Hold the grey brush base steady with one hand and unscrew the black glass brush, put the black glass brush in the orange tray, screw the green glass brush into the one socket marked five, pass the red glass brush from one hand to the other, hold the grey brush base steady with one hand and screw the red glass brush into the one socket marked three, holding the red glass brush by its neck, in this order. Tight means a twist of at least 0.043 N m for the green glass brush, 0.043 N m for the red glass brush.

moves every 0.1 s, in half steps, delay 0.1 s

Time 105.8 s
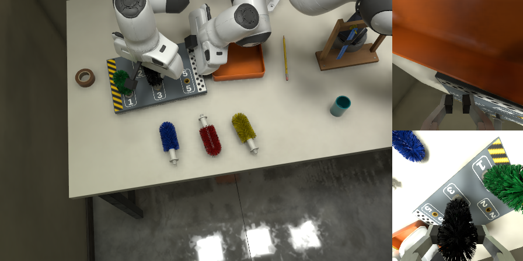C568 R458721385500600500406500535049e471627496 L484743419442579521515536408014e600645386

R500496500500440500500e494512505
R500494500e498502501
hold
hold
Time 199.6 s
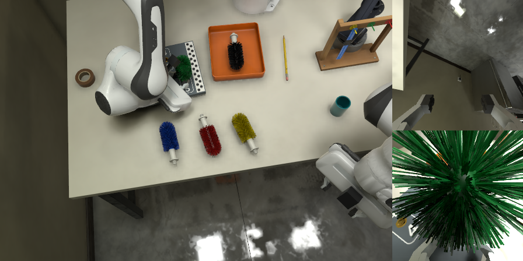C568 R478741389561554558569500428033e480629439 L576713288467591476567505426070e654590345

R510500494500426500500
R510500497500426500500
R510500497500426500500
R512498498500428500500
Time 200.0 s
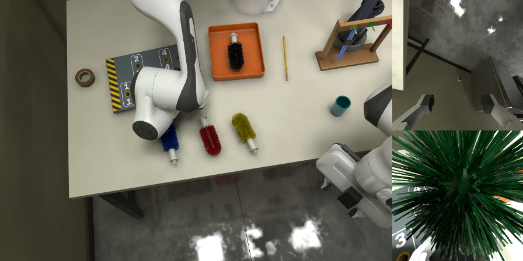C568 R479741388521554582597500475033e486630429 L576713288466591476567505426070e654590345

R510500502499430498500
R508500506499440498500
R503500510500456500482e517478504
R502498509500474500500
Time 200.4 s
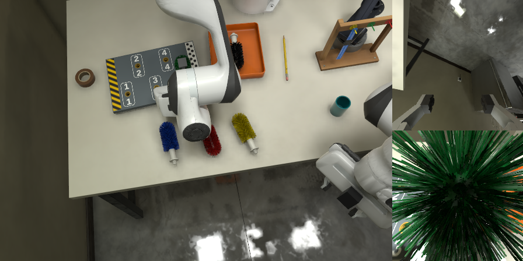C568 R481741389481554582597500523033e494625426 L576713288466591476567505426070e654590345

hold
R502500499500498500500
hold
hold
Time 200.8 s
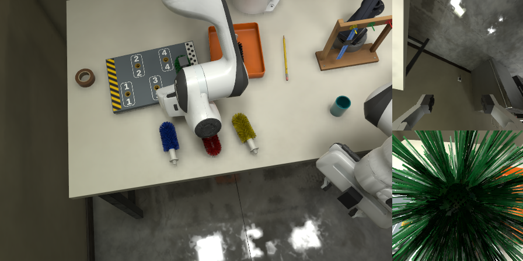C568 R481740390474554580595500530033e495623427 L576713288466591476567505426070e654590345

hold
R501500502
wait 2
R500498500499500498497
hold
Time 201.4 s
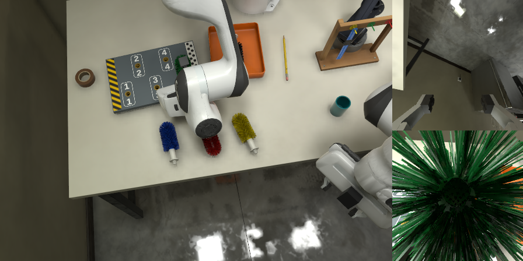C568 R481741390474553581595500530018e495623426 L576713288466591476567505426070e654590345

R500498500499504498500
R499498498500518500500
R499500498502534499500
R499500498500548497500
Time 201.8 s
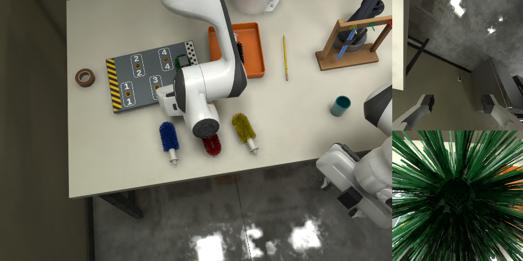C568 R481741390479554582597500525017e494623427 L576713288466591476567505426070e654590345

R497498500499556498500
R497498500500560500500
R497500500500562500500
R498500501499562498500e463512528
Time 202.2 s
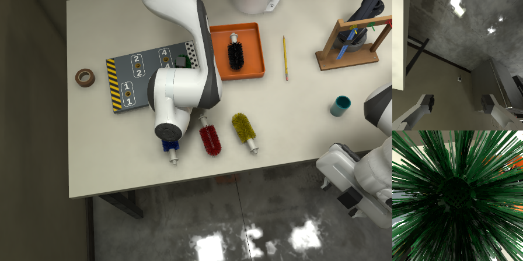C568 R481741390513554583599500484017e489627428 L576713288466591476567505426070e654590345

R497498500499562498500
R498498501499562498500
R498498501500562500500
R497498503500562500500
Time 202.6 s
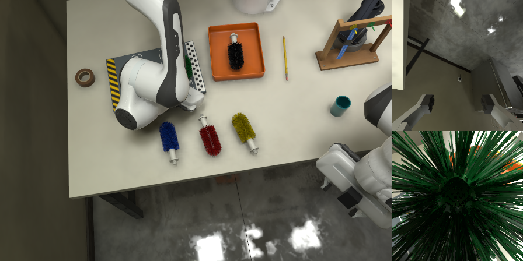C568 R480741390550554568580500441017e482629434 L576713288466591476567505426070e654590345

R496498501499560498500
R496498501499560498500
R498498501499562498500
R497498503498562501500e491472555
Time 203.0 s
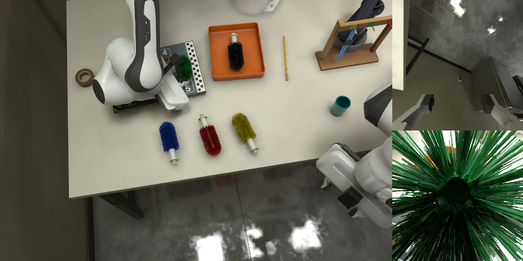C568 R480741390575553539545500411017e479626443 L576713288466591476567505426070e654590345

R498500504498562501500
R498500504500562500500
R498500504500562500500
R500500503498562501500
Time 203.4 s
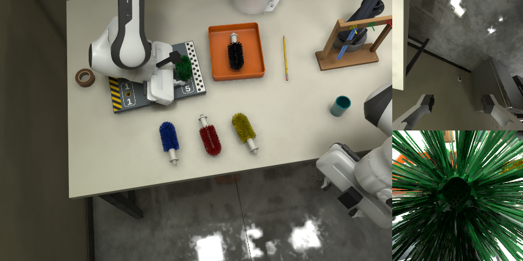C568 R480741390585553500499501400017e478620454 L576713288466591476567505426070e654590345

R500500503498562501500
R500500503500560500500
R501500504501560502500
R501500504501562502500
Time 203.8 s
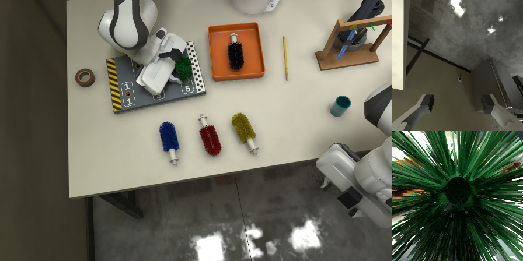C568 R480741391575553461454500411017e481613462 L576713288466591476567505426070e654590345

R501500504500560500500
R501498504500560500500
R503498503503560500500
R501500502503560500500e510488518
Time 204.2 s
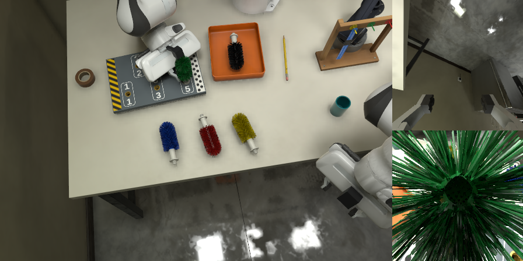C568 R480741391549553431418500442017e485608468 L576713288466591476567505426070e654590345

R501500502502560499500
R501498502500560500500
R501498502500556500500
R503498500499544498500
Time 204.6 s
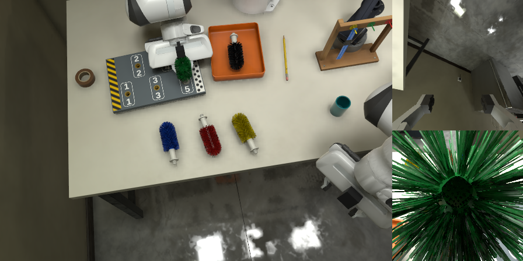C568 R480741391511554417401500486017e487606470 L576713288466591476567505426070e654590345

R503498500499532498516
R501498502500516500500
hold
hold
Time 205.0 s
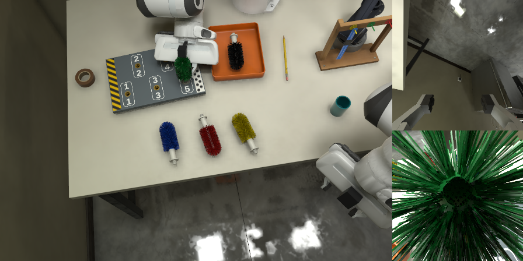C568 R480741391489554416401500513026e489605468 L576713288466591476567505426070e654590345

hold
hold
R500500503502484499500
R501500507500468497500
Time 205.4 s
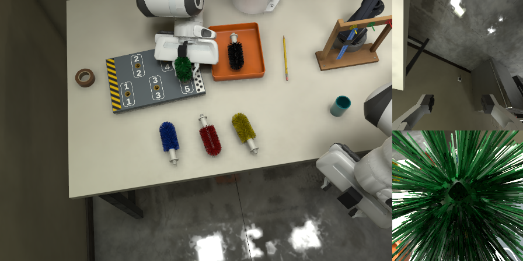C568 R481741391490554416401500512033e489605468 L576713288466591476567505426070e654590345

R496500508500452500500
R494502508498442501500e493506501
R491500502498434501500e500502479
R495498497500430500500e498506473
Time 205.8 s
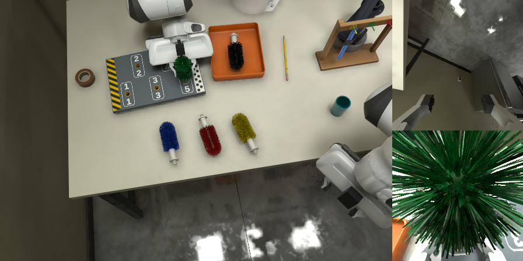C568 R480741393519553418402500478033e487606470 L576713288466591476567505426070e654590345

R495498494501428502500
R496500495501428502500
R497500497500428500500
R496502495500428500500
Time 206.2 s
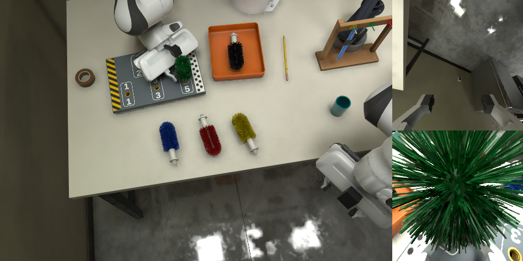C568 R479741392559553439428500431033e485609465 L576713288466591476567505426070e654590345

R498502494500428500500
R499500493498426501500
R500500494498428501500
R500502494500428500500
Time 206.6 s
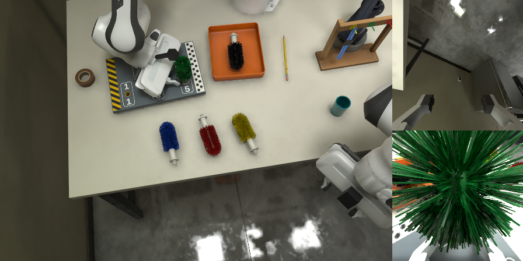C568 R478741391582553480476500403033e480616457 L576713288466591476567505426070e654590345

R502502493500428500500
R504500492500426500500
R504500492500426500500
R505500491499426498500
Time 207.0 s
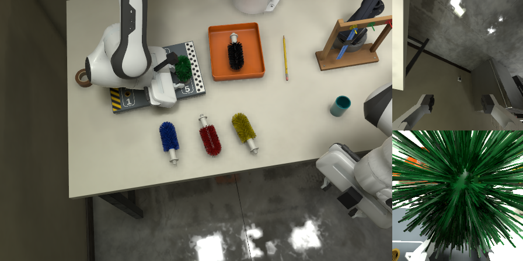C568 R478741390580554526530500405033e479624446 L576713288467591476567505426070e654590345

R506500492499426498500e514528449
R509500492500426500500
R510500494500426500500
R510498494500426500500
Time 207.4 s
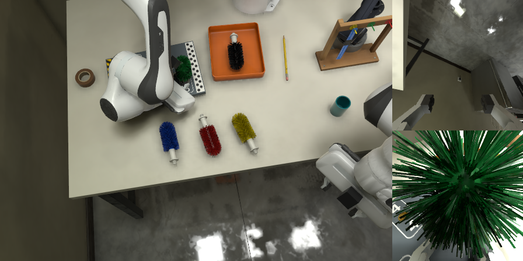C568 R478741389555554564576500435033e482630434 L576713288467591476567505426070e654590345

R509500495500426500500
R510500497500426497500
R511500501500428497500
R509500505500430500500e532472494
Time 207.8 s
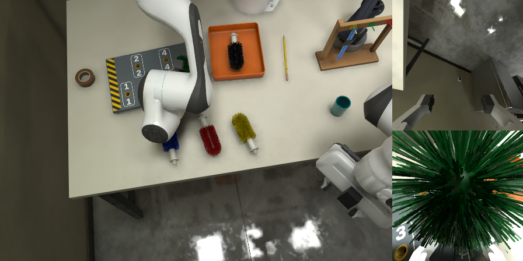C568 R480741388513553583599500485033e490629426 L576713288466591476567505426070e654590345

R506498508500442500500
R505500509499460498482
R502500506499478498500
hold
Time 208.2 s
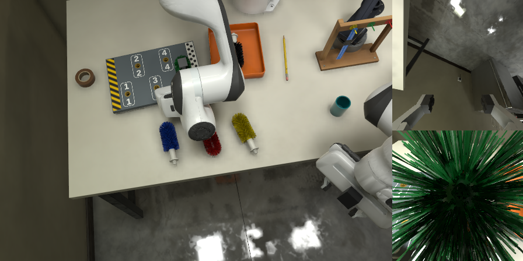C568 R481741389478554581596500527033e496623426 L576713288466591476567505426070e654590345

hold
hold
hold
R500498500500500500497
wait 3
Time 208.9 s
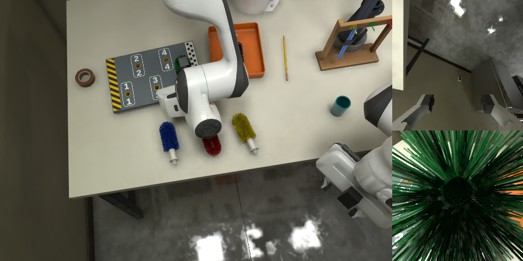C568 R481741390475554580595500530017e496623426 L576713288466591476567505426070e654590345

hold
R501498502
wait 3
R500496497500516500500
R500496497500534500500
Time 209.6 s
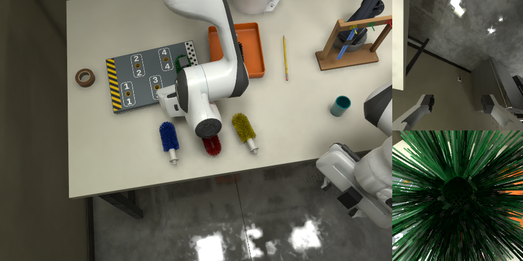C568 R481741390475554580595500530017e496623426 L576713288466591476567505426070e654590345

R499498498500548500500
R499498498500556500500
R497498500502562499500
R497498500500562500500
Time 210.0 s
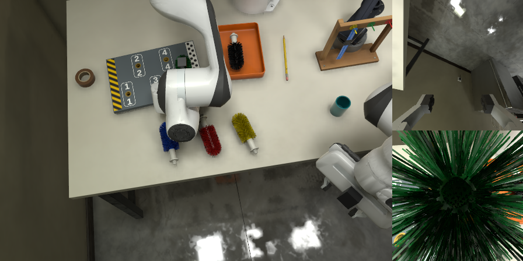C568 R481741390502554584600500497017e492626426 L576713288466591476567505426070e654590345

R497500503500562500500e465512527
R497498500500562500500e464508532
R496498501499562498500
R497498500499560498500
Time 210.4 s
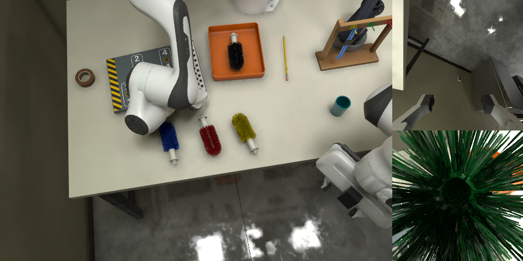C568 R481741390541554574587500451017e485629431 L576713288466591476567505426070e654590345

R497500503500562500500
R497498503500562500500
R497498503499562498500
R497498503499562498500
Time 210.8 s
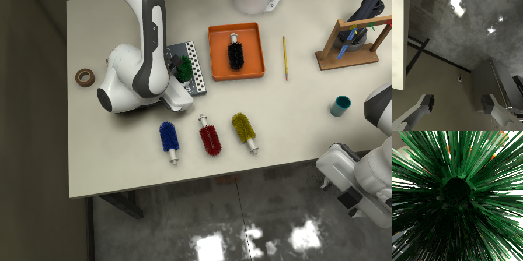C568 R480741390570554548556501417017e480627440 L576713288466591476567505426070e654590345

R497498503500562500500
R497498503498562501500
R498498504498562501500
R498498504500560500500e506468547
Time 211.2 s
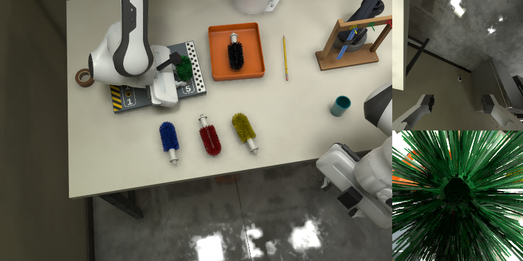C568 R480741390584553510512500401017e479621449 L576713288466591476567505426070e654590345

R500498503500560500500e510468546
R500498503501562502500e515468542
R500498503501562502500e518468537
R500498503500562500500
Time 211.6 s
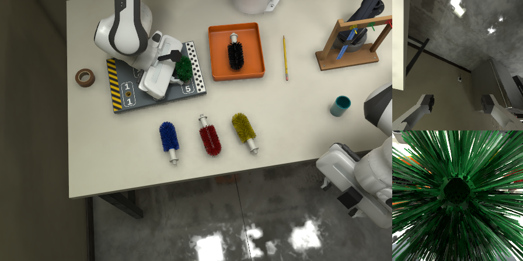C568 R480741391580553472466501406017e481615459 L576713288466591476567505426070e654590345

R501498504500562500500
R501498504500562500500
R501498504500560500500
R501498504501560502500
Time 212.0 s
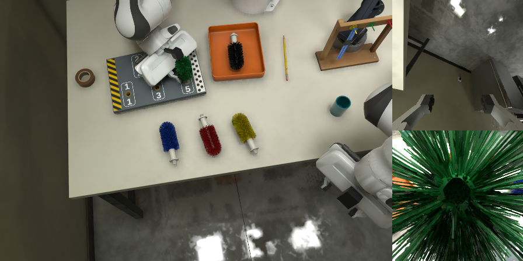C568 R480741391558553438426501432017e484609465 L576713288466591476567505426070e654590345

R503498503501560502500
R501498502500560500500
R501498502500560500500
R501498502502558499500
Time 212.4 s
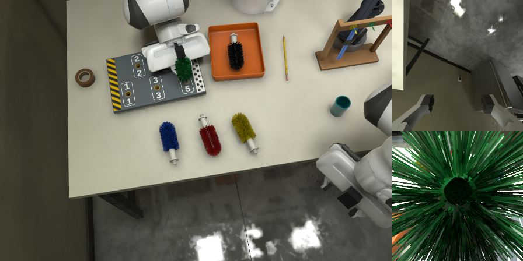C568 R481741391523554419404500473017e488606467 L576713288466591476567505426070e654590345

R502498499502546499500
R502498499500534500516
R502498499499518498500
R501498502
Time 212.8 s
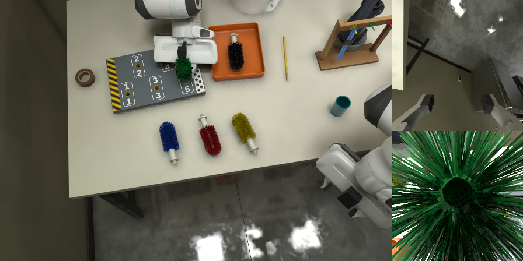C568 R481741391492554416401500510021e490604465 L576713288466591476567505426070e654590345

R501500502500500500500
hold
R500500500
hold
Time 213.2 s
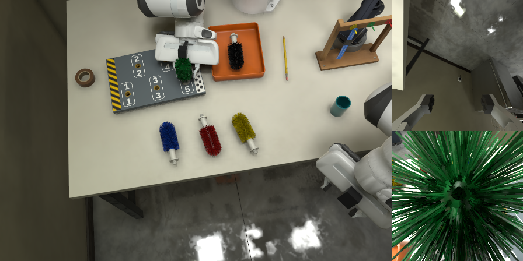C568 R481741391490554416401500512033e491604465 L576713288466591476567505426070e654590345

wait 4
R500502500
hold
hold
hold
R501500504500484500500
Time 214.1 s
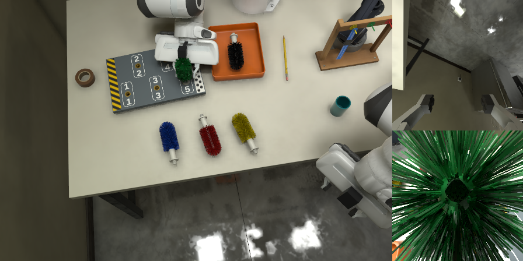C568 R481741391490554416401500512033e491604465 L576713288466591476567505426070e654590345

R499500508500466500500
R496500508500452500500e484508518
R495500507500442500500e485510510
R493500501500436500500e494508492
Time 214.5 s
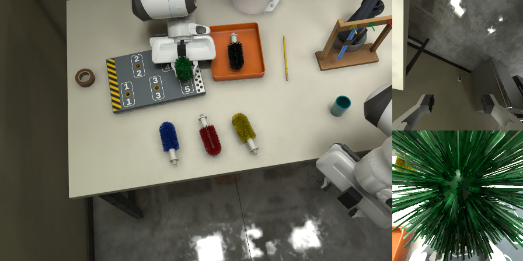C568 R481741392509554416401500490033e489605468 L576713288466591476567505426070e654590345

R493500498500432500500e492510484
R496500495500430500500e484516484
R496500495500428503500e480522483
R496500495500428503500
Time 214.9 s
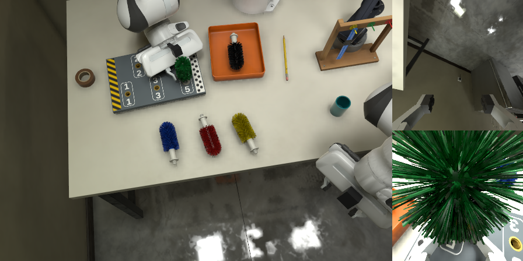C568 R479741392549553431418501442033e486608466 L576713288466591476567505426070e654590345

R496500495501428502500
R499502496500428500500
R499502496500428500500
R499502496500428500500
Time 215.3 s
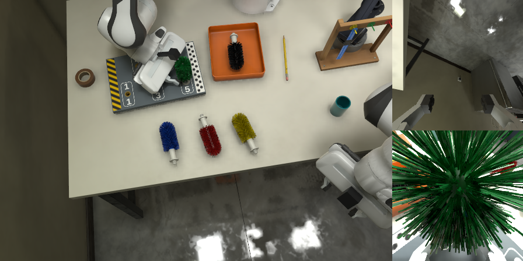C568 R478741391578554467461500408033e481614459 L576713288466591476567505426070e654590345

R499500493500428500500
R502500493500426500500
R504500492500426500500
R505500491500428500500
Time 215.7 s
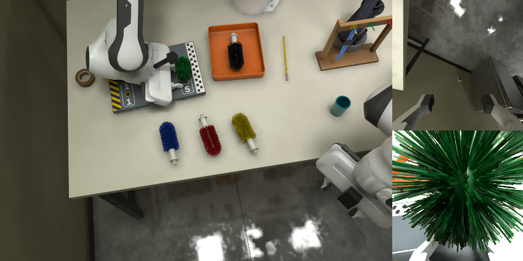C568 R478741390583554513516500401033e478622449 L576713288467591476567505426070e654590345

R505500491499428498500
R506500492499426498500
R509500492500426500500e521520451
R510500494500426500500
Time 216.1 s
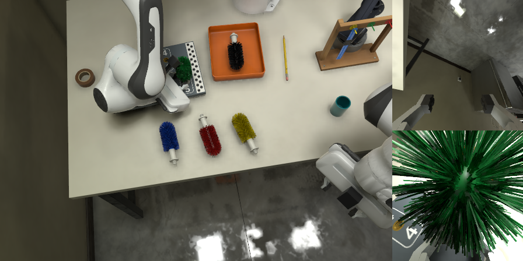C568 R478742389564554555565500424033e481629436 L576713288467591476567505426070e654590345

R509500495500426500500
R510500497502426499500
R510498497500426500500
R510500499500428500500
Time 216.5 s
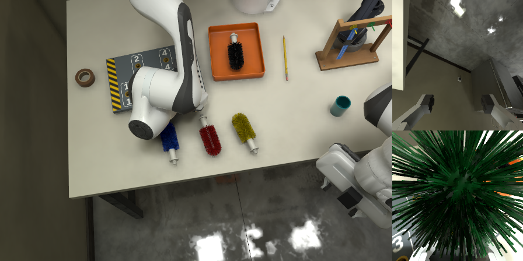C568 R480741388525554580595500470033e488630428 L576713288466591476567505426070e654590345

R508500504500430500500
R508500509499440498500e525472502
R506498508499456498481
R501500507500476500500
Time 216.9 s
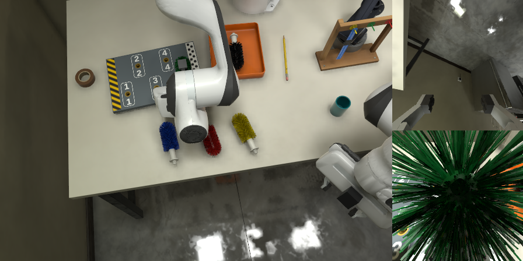C568 R481741389483554583598500520033e495625425 L576713288466591476567505426070e654590345

R503500503
hold
hold
hold
R501500502499516498496
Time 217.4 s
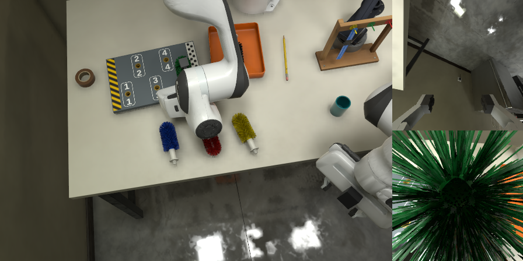C568 R481741390474554580595500530017e496623425 L576713288466591476567505426070e654590345

R500500500499534498500
R497500500500548500500
R499500498500556500500
R497498500499560498500
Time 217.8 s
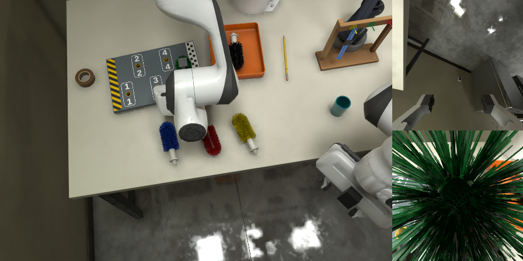C568 R481742390493554584600500508017e494625426 L576713288466591476567505426070e654590345

R497500500499562498500
R497500500500562500500
R497498500500562500500e466508531
R498500501500560500500
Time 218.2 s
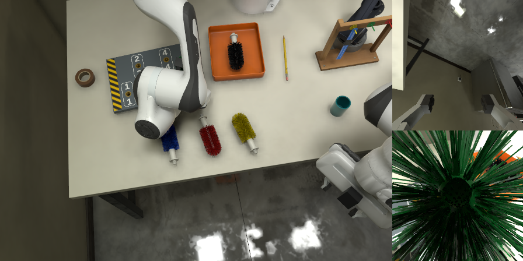C568 R481742390532553578593500462017e487629429 L576713288466591476567505426070e654590345

R498500501499562498500
R498500501499562498500
R498500501500562500500
R498500501498562501500
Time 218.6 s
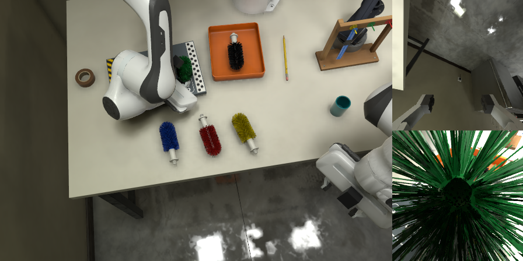C568 R480742390564553555565500424017e481628437 L576713288466591476567505426070e654590345

R498500501498562501500
R498500501500560500500
R498500501500560500500
R498500501500562500500e500470550
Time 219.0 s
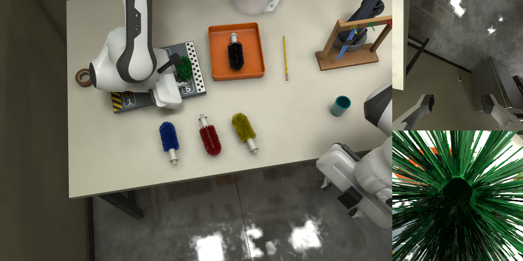C568 R480742390582553520524500403017e479623447 L576713288466591476567505426070e654590345

R498500504500562500500e504470549
R498500504500560500500e510468544
R500500503501560502500e514468538
R500500503501562502500
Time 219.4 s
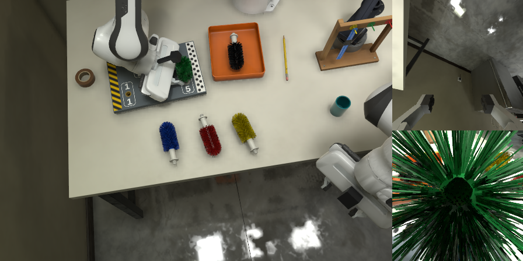C568 R480742390583553481477500403017e480617456 L576713288466591476567505426070e654590345

R500500503501562502500
R500500503500558500500
R500500503502554499500
R501500504503548500500
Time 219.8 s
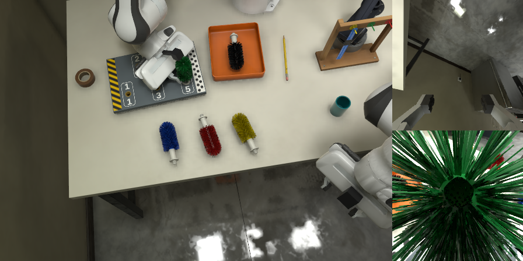C568 R480742391565553446436499423017e483611463 L576713288466591476567505426070e654590345

R503500503503542500500
R501500502500538500500
R501500502500536500500
R501500502502536499500
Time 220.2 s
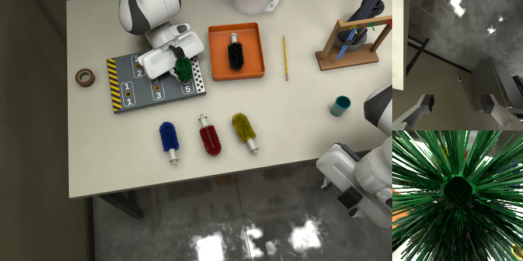C568 R481742391543554427414500449017e486608466 L576713288466591476567505426070e654590345

R501498502502536499500
R500498500500532500500
R500500500500526500500
R500500500500516500500
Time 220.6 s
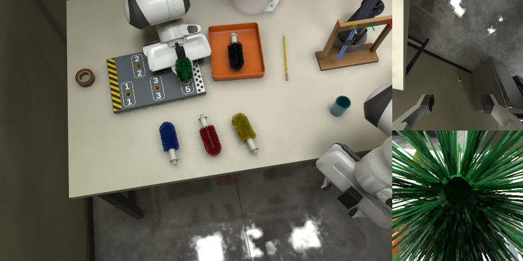C568 R481742391522554419403500474017e488606467 L576713288466591476567505426070e654590345

hold
hold
R500500500500512500500e500500506
R500500500500526500500
